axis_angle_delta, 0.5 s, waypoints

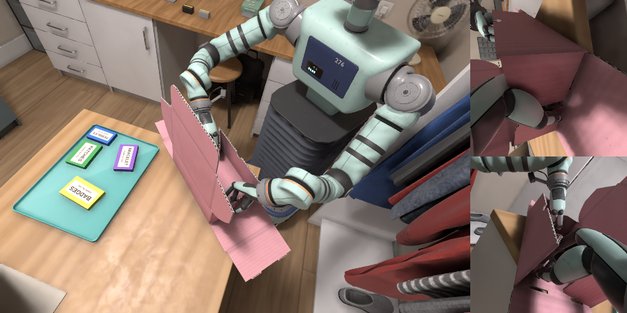R 530 -34 862, 1 33 -95, 43 85 30, 5, tips 12 30 105, 18 48 105, 3 48 106. L 611 146 857, 63 3 -78, 3 100 7, 0, tips 13 -30 105, 17 -41 105, 3 -42 104. Base. Camera 821 302 1439, -46 -38 -80, -77 62 14

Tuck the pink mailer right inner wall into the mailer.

right position: -0.1 -6.7 -0.2; rotation: -0.11 -0.99 0.00 14.0; gripper: 0.4; thumb: 0.1 0.1 -0.1; index: -0.1 -0.1 0.0; middle: 0.0 0.0 0.0
left position: 0.1 0.1 -0.6; rotation: 0.10 -0.98 0.19 0.3; thumb: 0.7 -1.6 -0.6; index: 0.0 0.4 -0.1; middle: 0.0 0.1 -0.1
base: 0.0 0.0 0.0
